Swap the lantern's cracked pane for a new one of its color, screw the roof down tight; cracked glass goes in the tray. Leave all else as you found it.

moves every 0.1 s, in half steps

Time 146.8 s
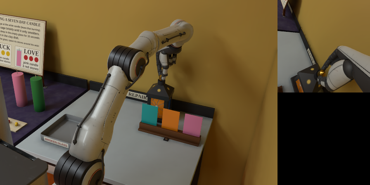C527 R536638578502600500472501596010t522545676i522589678m509564589r485561579l469560572e492578459

R501494498501442503500
R502494496501454503500
R501494498501462503500
R501494498499470502500
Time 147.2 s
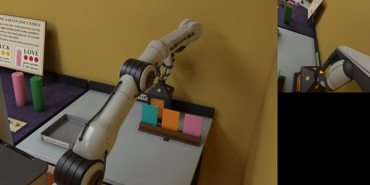C527 R536638578501600501441500581010t523545676i522589677m509564589r485561579l469560572e501592468

R499494497499484502500t498513496
hold
hold
hold
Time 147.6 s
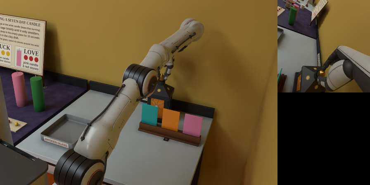C527 R536638578500600500438500578010t522545676i522589677m509564589r485561579l469560572e504598472

Rt499508498i502492498
R500494496500502500500t500501500i500499500
R502494496500506500500t500499500i500501500
R499494497500512500500t500498500i499501500
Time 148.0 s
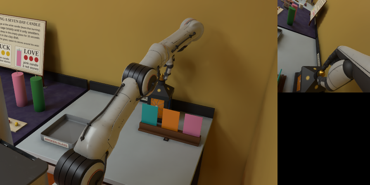C527 R536638578500600500441500580012t522543676i522591678m509564589r485561579l469560572e503597471

R499498497500526500500t500498500i500501500
R499498497502540501500
R500498496503548499500
R500498496501556498500
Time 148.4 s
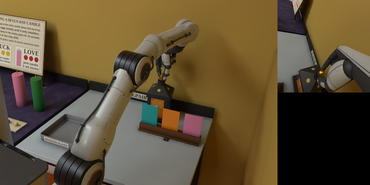C527 R536638578499600500468500595014t522542676i522592678m509564589r485561579l469560572e496583463

R499498497501562498500
R499498497502560496500r501500500l499500500
R499498497502556496500
R499498497499552497500
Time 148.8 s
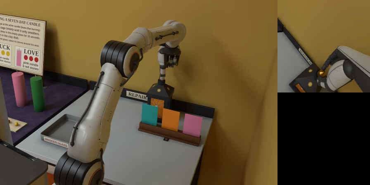C527 R536638578499600500507500600014t522542676i522592678m509564589r486561579l468560572e487573454

R499498497499550497500
R499498497500548496500
R499498497500548496500i499500499r499500500l501500500
R499498497499550497500
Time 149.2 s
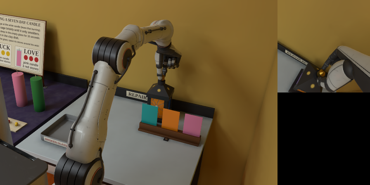C527 R536638577500600500548500588014t522542676i521592677m509564589r486561579l468560572e481569452

R498498499499550497500
R500500500499554497500
R501500498499560497500i500500501
R499500497498572499500t500498500m500497505r500500504l500500504
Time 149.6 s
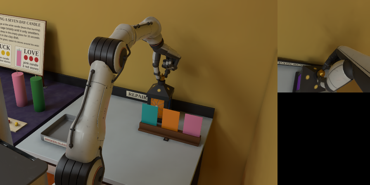C527 R536638578499600501580500559015t522542676i521592678m509564589r486561579l468560572e478570455

R498498499496578498500i500501500m500499505r500498505l501497507
R500498500496580498500i500501500m500499510r500497510l502497509
R500500500496574498500t500499500m500500507r500499506l501498504
R499500497496562498500r500501505l501500502
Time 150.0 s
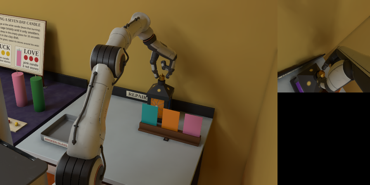C527 R536638578499600501600501505016t522540676i521594678m509561599r486559589l469557580e477580468

R499500497496550498500m500500503r500500503l500500502
R499500497496540498500m500500503
R499504497497522501500m499500503r500499502l500500502
Rm499500503r500499502l501500502
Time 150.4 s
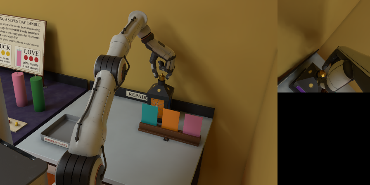C527 R536638578500600501598500482016t521540676i521594678m509561602r486558592l469556583e478593479

R501498494m500500503
Rm500501503r500499502l501499501
Rt500503500i500495500l501499501
Rt500504500
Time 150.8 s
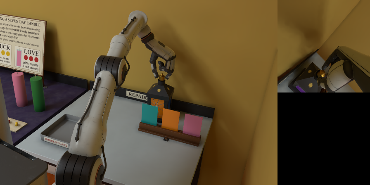C527 R536638578500600500598500482016t522540676i522593678m509562605r486557594l470556584e478593480

R500498496500498500500i500494500
Rt500503501i501494500
Rt500499500i500498499
Rt500505499i501493498m500500498r500500498l500500498
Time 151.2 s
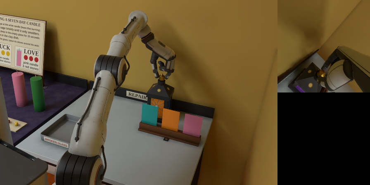C527 R536638578500600500599500483011t522543677i522589679m509562606r486557594l470555585e478593479

R499498497500498500500t501511497i502488496m500499495r500500496l500500496
R499498497500496500500t501514496i502485496m500499495r500500496l501500496
R502498496500488500500m500500495r500500496l501501496
R502496496500468500500t501513496i502484495m500500495r500500496l501501496
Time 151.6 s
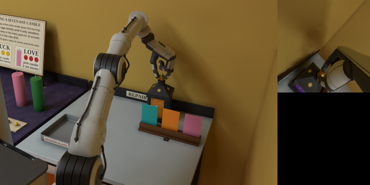C527 R536638578500600499600500491009t522544676i522588678m509562600r486557589l470556580e478590478

R500496496500452500500t501514496r500500496
R500496496502438501500m500500496r500501496l500501497
R500496496504426502500t500514496m500500496r500501496l500501497
R500496496504422502500
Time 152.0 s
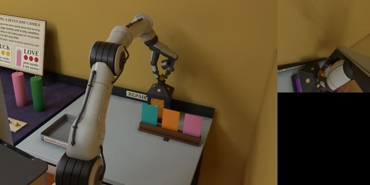C527 R536638578500600498592501540009t523545676i522588678m509562594r486558584l470557575e477576464

R500496496504420500500m500500496r499501496l500501497
R500496496504428500500
R501496494504438502500m500501497r499502498l500501498
R501496494504444502500
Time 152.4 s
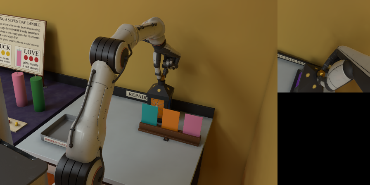C527 R536638578501600498559501581009t523545676i522588678m509563590r486559581l469559573e479570454

R500496496504448502500t499513497m500502498r500502499l500501499
R500496496504450502500
R500496496503452503500
R502496496503452503500
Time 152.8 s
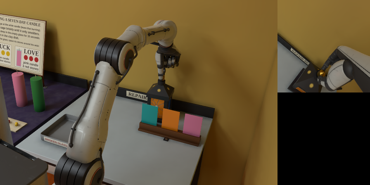C527 R536638578501600499525500597010t522545676i522589678m509564589r486560580l469559572e483570452

R502496496501450503500
R500496496501446503500
R500496496501444503500
R502496496501440503500
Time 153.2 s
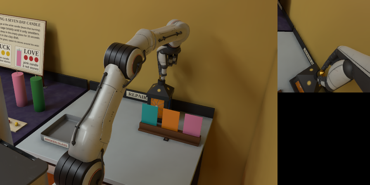C527 R536638578502600500484501599010t521545676i522589678m509564589r486560580l469559572e490575457

R502496496501434503500
R500496496501442503500
R500496496501456503500
R502496496499462502500
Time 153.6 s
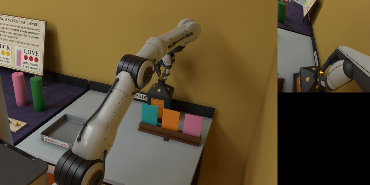C527 R536638578502600501447500585010t521545676i522588678m509564589r486560580l469559572e499587466

R502496496498468504500
R500496496
R500496496499496502500
hold
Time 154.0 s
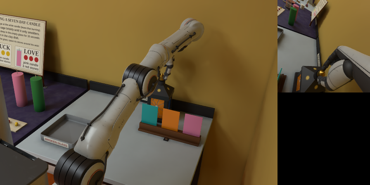C527 R536638578501600500438500578010t522545676i522588678m509564589r486560580l469559572e503598471

hold
Rt500508498i501490498
Rt500501500i500498500
R500496496500506500500t500499500i500501500
R500496496500514500500t500498500i500501499
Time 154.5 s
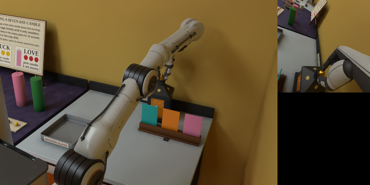C527 R536638578500600500439500580012t522544677i522590679m509564589r486560580l469559572e503597471

R500498496500528500500t500498500i500501499
R499498497500540500500t500497500i500502500
R499498497501548498500t500497500i500503500
R499498497501556498500
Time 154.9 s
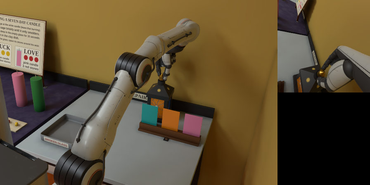C527 R536638577500600499463501593016t521541677i522593678m509564589r486560580l469559572e496583463

R497498497501560498500i500501500m500500503r500499502l500499502
R499498497502558496500m500498507l501498505
R498498499502556496500m500499506r500498509l502496506
R498498499502554496500m499499509r500499506l501498507
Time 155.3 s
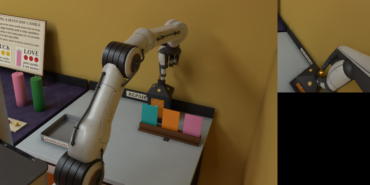C527 R536638577500600499507501600017t521540677i522594678m509563595r486559584l469557577e487573455

R499498497501550498500r500499504
R499498497501548498500m500501505r500500503l500501504
R499500497499548497500m500500503l501500502
R499498497499548497500m500500503r500500503l501500502
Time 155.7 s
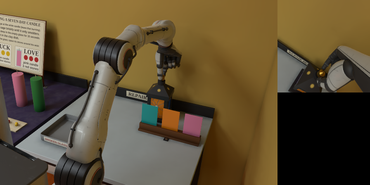C527 R536638577499600500543500590017t521540677i522594678m509563601r486558590l469556582e482569452

R498500499499550497500m500500503r500500503l500499502
R498500499499554497500m500500503l500499502
R498500499497562497500r500499502
R499498497496572498500
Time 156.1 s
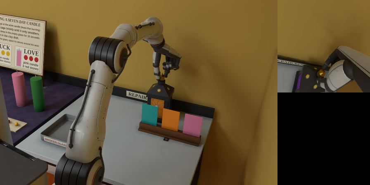C527 R536638577499600500577500564017t521540677i522594678m509562605r486557593l469555585e478570455

R498498499496578498500
R500500500497580497500
R500500500497576497500
R499500497496562498500
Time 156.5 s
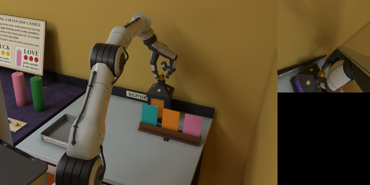C527 R536637578500600501599500511017t521540677i522594678m509562605r486557593l469555585e477580468

R499500497496552500500
R499502497497540501500
R496504498497520501500
hold
